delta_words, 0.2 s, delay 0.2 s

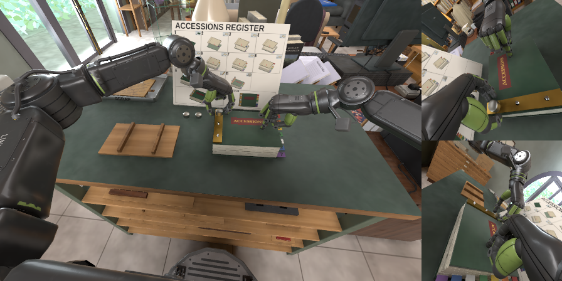R 171 367 379, -34 93 12, -88 -36 30, 0, tips 21 44 80, 17 51 126, 6 44 75, -10 40 66, -20 34 61. L 28 358 444, 1 100 0, -96 1 -28, 33, tips 16 -22 124, 24 -71 125, 6 -71 126, -10 -40 66, -21 -39 60. Base. Head 7 49. Camera 436, 0 75 66, 100 0 0

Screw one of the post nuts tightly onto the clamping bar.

R right 1 down 11 near 1 tipnear 1 tipright 1t500500500i500496499m500499499r500500500l500500500 L left 1 away 1 cw 1 close 9t499496500i500506501m500504499r500500500l500499500 B500500500
